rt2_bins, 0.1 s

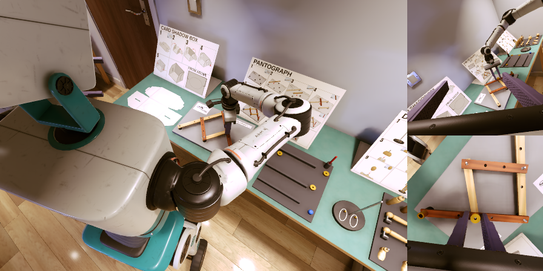R 507 -199 60, 0 0 -100, 93 36 0, 29. L 355 251 393, 49 -85 -19, -85 -42 -32, 128. Base. Camera -57 -305 835, 52 22 -82, 32 -95 -4

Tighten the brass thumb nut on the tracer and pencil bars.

0 128 127 128 128 128 170 197 128 128 128 128 128 128 0 128 128 128
